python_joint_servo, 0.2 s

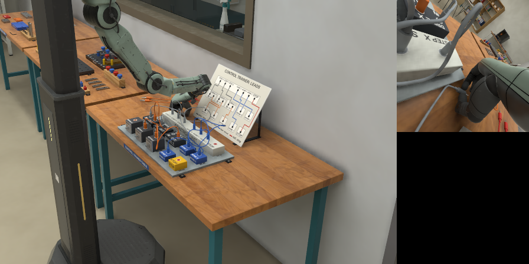R joints -11 28 54 43 -90 -121, 567 238 -1, 13 19 -97, -58 81 8, 2, tips 22 40 128, 25 68 131, 8 53 90, -13 48 80. Torso joints 681. Base. Camera -627 -1844 1078, 48 76 -44, 85 -53 1
arm.servo_j([-0.192, 0.485, 0.938, 0.743, -1.579, -2.114])
arm.gripper.move(0.002)
arm.move_thumb(0.022, 0.040, 0.128)
arm.move_index(0.025, 0.068, 0.131)
arm.move_middle(0.008, 0.053, 0.090)
arm.move_ring(-0.013, 0.048, 0.080)
torso.move(0.681)
base.move(0.000, 0.000, 0.000)

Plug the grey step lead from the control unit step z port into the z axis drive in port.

arm.servo_j([-0.191, 0.487, 0.925, 0.744, -1.573, -2.119])
arm.gripper.move(0.000)
arm.move_thumb(0.022, 0.043, 0.128)
arm.move_index(0.025, 0.065, 0.131)
arm.move_middle(0.007, 0.053, 0.089)
arm.move_ring(-0.013, 0.048, 0.079)
